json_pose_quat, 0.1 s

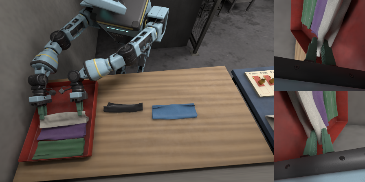R 860 -159 911, 74 37 -56, 50 25 83, 12. L 765 27 911, 75 36 -56, -49 -26 -83, 12. Base. Camera 883 448 1597, -46 -22 -86, -37 93 -4
{"right": {"position": [0.860, -0.159, 0.911], "rotation": [0.246, 0.463, 0.751, 0.400], "gripper": 0.012}, "left": {"position": [0.765, 0.027, 0.911], "rotation": [0.398, -0.751, 0.462, -0.252], "gripper": 0.012}, "base": [0.000, 0.000, 0.000]}

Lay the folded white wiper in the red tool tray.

{"right": {"position": [0.844, -0.167, 0.906], "rotation": [0.231, 0.471, 0.762, 0.379], "gripper": 0.000}, "left": {"position": [0.749, 0.019, 0.906], "rotation": [0.379, -0.761, 0.470, -0.236], "gripper": 0.000}}
